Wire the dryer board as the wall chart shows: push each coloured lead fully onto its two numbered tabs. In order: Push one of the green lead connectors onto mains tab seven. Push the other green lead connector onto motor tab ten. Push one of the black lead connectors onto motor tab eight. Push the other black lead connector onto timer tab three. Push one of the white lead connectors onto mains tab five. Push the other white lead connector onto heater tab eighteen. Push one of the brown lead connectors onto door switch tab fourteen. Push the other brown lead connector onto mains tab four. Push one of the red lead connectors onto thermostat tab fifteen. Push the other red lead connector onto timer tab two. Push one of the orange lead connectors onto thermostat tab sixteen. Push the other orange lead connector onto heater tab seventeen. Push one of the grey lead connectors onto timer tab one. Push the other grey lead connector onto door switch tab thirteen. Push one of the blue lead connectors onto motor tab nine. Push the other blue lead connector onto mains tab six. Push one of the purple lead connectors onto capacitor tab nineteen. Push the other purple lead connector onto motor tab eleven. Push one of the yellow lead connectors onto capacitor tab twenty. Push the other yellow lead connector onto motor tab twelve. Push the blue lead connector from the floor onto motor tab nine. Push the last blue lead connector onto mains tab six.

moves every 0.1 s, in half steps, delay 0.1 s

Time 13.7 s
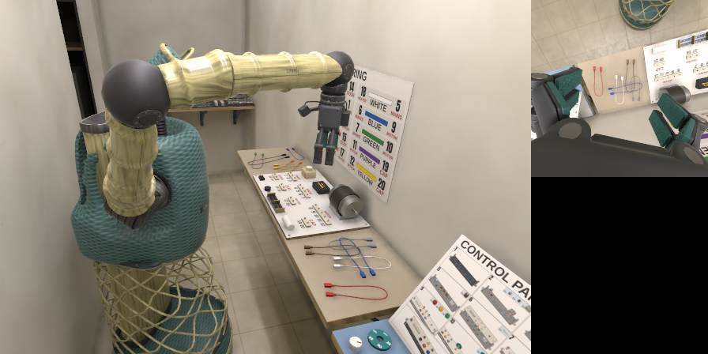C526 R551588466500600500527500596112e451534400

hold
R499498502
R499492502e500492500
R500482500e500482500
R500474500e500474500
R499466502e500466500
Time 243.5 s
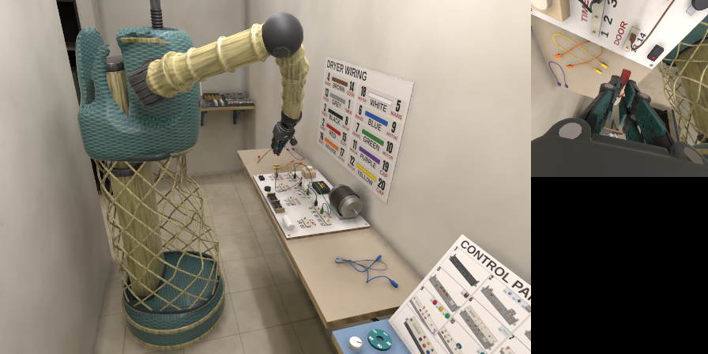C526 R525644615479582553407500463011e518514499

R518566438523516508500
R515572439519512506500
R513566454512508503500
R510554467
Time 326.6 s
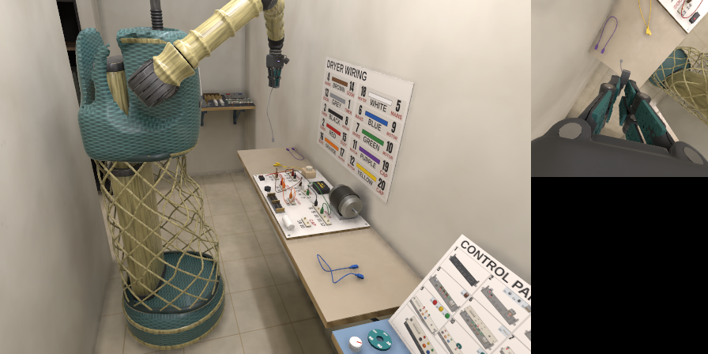C526 R521586707500600500418500442011e504484596

hold
hold
hold
hold
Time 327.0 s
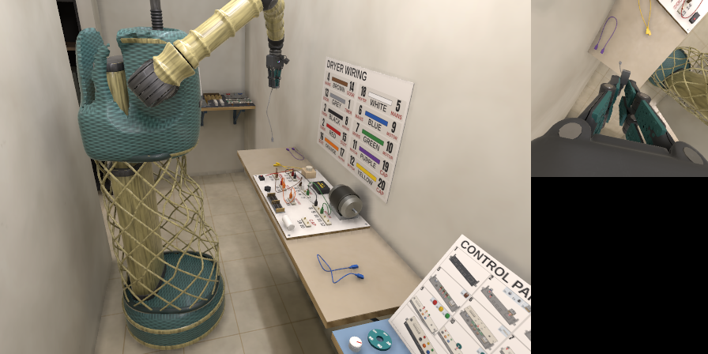C526 R521586707500600500418500442011e504484596

hold
R502506496
R503516488
R505532478
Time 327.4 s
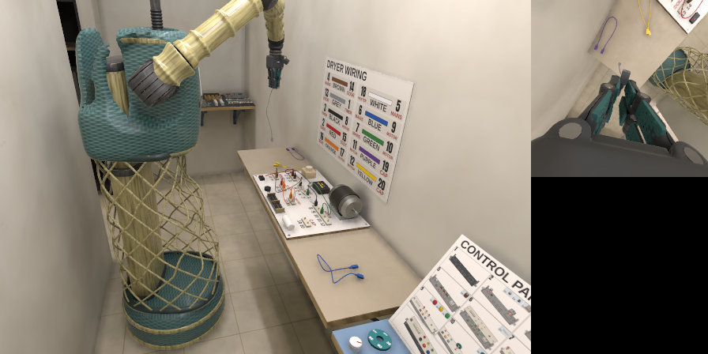C526 R521587706500600500418500442011e504485596

R509548469
R514564456
R516574442502502501500
R520574428505502504500
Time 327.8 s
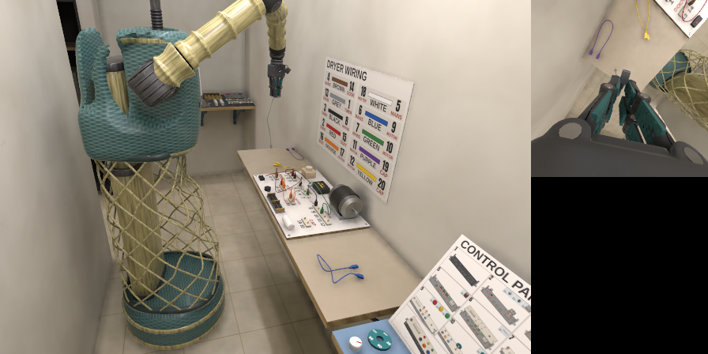C526 R523599698500600500418500443011e507487592

R522572418508502506500
R524570413508502506500
R523570412508502506500
R524570414512504507500
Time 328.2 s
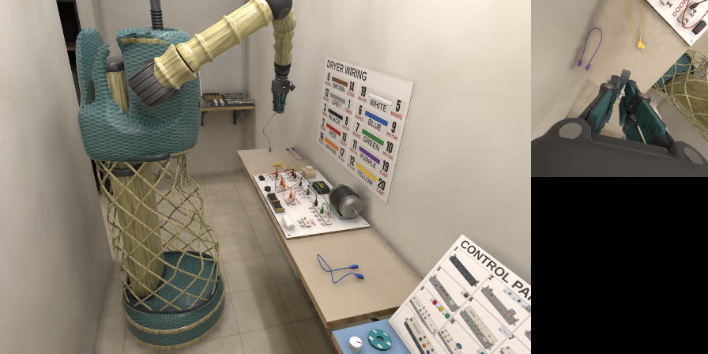C526 R528615680496600506417500444011e515492579

R524570414517508512500
R524570414526512516500
R523568416535516519500
R520564424539518521500e538594345
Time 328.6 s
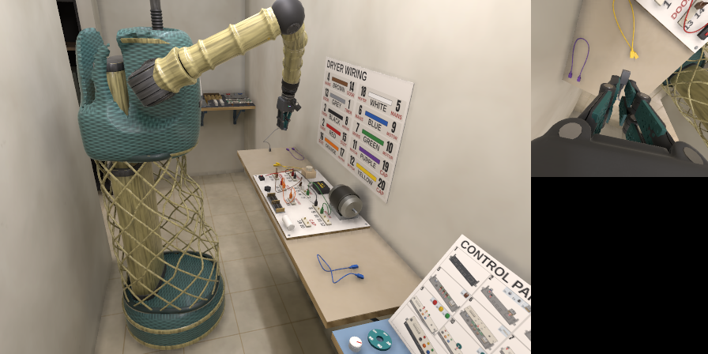C526 R533631662487597522413500450011e524502557

R519560430541518522500e527610342
R518556438541518520500e516630337
R517554440539518517500e501646340
R518550442538518514500e484654345
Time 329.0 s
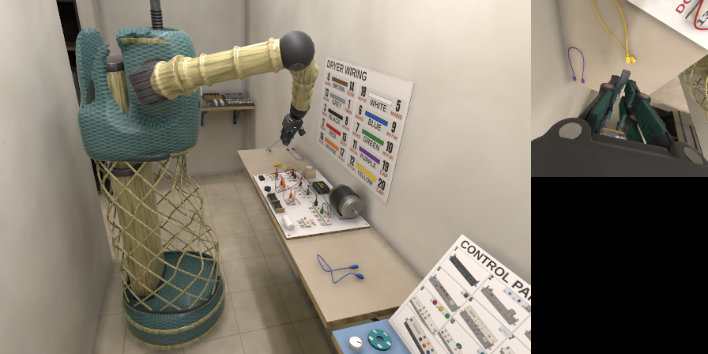C526 R537644647479583552407500462011e530526522

R518558442534516512500e470656361
R516566442530512511500e460652380
R516566448521508507500e460626411
R513558460510504502500
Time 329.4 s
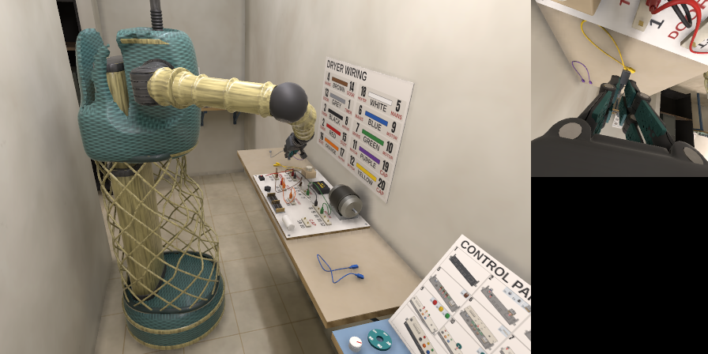C526 R540657634479567572404499472011e525558493

R507546475
R504530486
R503514493
hold
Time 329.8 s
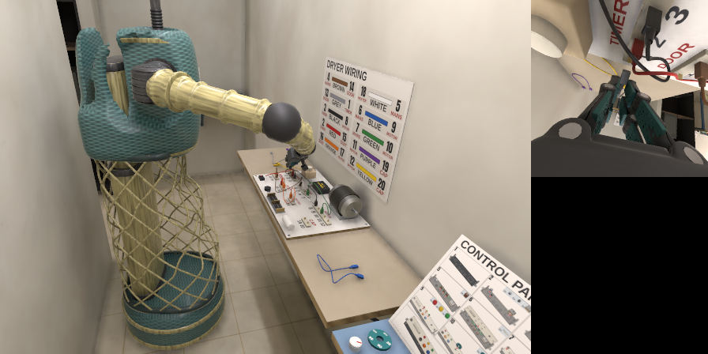C526 R542665629480565574404500473011e520571486

hold
hold
hold
hold
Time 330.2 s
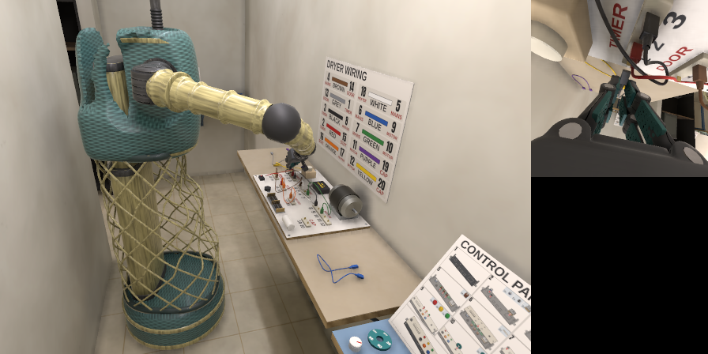C526 R542666629480565574404500473011e520571486

hold
R499500502
R498500504
hold
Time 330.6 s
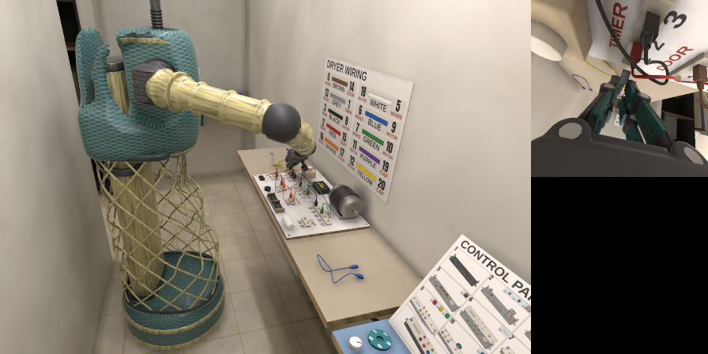C526 R542666629480565574404500473011e520571486

hold
hold
R500506500
R500510500
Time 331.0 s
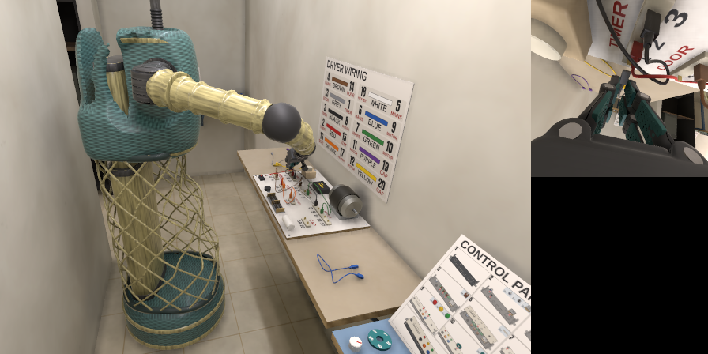C526 R542666629480565574404500473011e521571486

R501510498500502500500
R502506496
R500504496
R502502494
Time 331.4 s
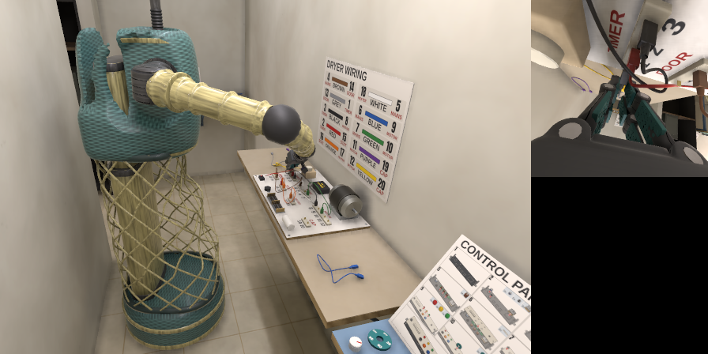C526 R542668628480565574403500474011e520573486

R503500493
R503500488
R504498486500500500500
R504498486
